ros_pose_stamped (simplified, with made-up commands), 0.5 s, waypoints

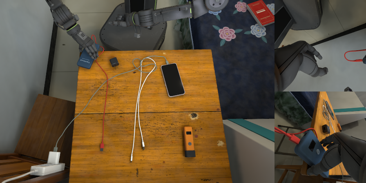R 501 18 670, 37 10 -92, -8 99 8, 77, tips 14 -3 105, 17 86 105, 4 86 105, -11 87 102, -23 86 87. L 316 49 698, 45 -89 -3, 49 22 84, 15, tips 12 -21 105, 13 -60 105, 5 -37 62, -9 -33 55, -18 -32 50. Base. Camera 850 465 1551, -30 -15 -94, -45 89 0
right_pose: {position: {x: 0.5006, y: 0.0178, z: 0.6702}, orientation: {x: -0.033, y: 0.980, z: 0.046, w: 0.192}}
right_gripper: {position: 0.0769}
right_thumb: {thumb_x: 0.0140, thumb_y: -0.0033, thumb_z: 0.1045}
right_index: {index_x: 0.0174, index_y: 0.0862, index_z: 0.1052}
right_middle: {middle_x: 0.0036, middle_y: 0.0863, middle_z: 0.1054}
right_ring: {ring_x: -0.0107, ring_y: 0.0867, ring_z: 0.1023}
right_little: {little_x: -0.0232, little_y: 0.0856, little_z: 0.0871}
left_pose: {position: {x: 0.3158, y: 0.0486, z: 0.6980}, orientation: {x: 0.624, y: 0.354, z: -0.035, w: 0.695}}
left_gripper: {position: 0.0153}
left_thumb: {thumb_x: 0.0122, thumb_y: -0.0206, thumb_z: 0.1046}
left_index: {index_x: 0.0127, index_y: -0.0605, index_z: 0.1053}
left_middle: {middle_x: 0.0052, middle_y: -0.0366, middle_z: 0.0624}
left_ring: {ring_x: -0.0086, ring_y: -0.0335, ring_z: 0.0553}
left_little: {little_x: -0.0180, little_y: -0.0324, little_z: 0.0500}
base: {forward: 0.0000, left: 0.0000, turn_left: 0.000}

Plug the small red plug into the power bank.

right_pose: {position: {x: 0.4984, y: 0.0171, z: 0.6691}, orientation: {x: -0.034, y: 0.992, z: 0.026, w: 0.121}}
right_gripper: {position: 0.0803}
right_thumb: {thumb_x: 0.0130, thumb_y: -0.0073, thumb_z: 0.1045}
right_index: {index_x: 0.0172, index_y: 0.0869, index_z: 0.1050}
right_middle: {middle_x: 0.0036, middle_y: 0.0862, middle_z: 0.1055}
right_ring: {ring_x: -0.0106, ring_y: 0.0875, ring_z: 0.1016}
right_little: {little_x: -0.0231, little_y: 0.0859, little_z: 0.0872}
left_pose: {position: {x: 0.3643, y: 0.0290, z: 0.6950}, orientation: {x: 0.396, y: 0.547, z: -0.001, w: 0.738}}
left_gripper: {position: 0.0066}
left_thumb: {thumb_x: 0.0125, thumb_y: -0.0228, thumb_z: 0.1047}
left_index: {index_x: 0.0129, index_y: -0.0558, index_z: 0.1054}
left_middle: {middle_x: 0.0052, middle_y: -0.0366, middle_z: 0.0625}
left_ring: {ring_x: -0.0086, ring_y: -0.0342, ring_z: 0.0553}
left_little: {little_x: -0.0181, little_y: -0.0332, little_z: 0.0499}
base: {forward: 0.0001, left: -0.0001, turn_left: 0.000}
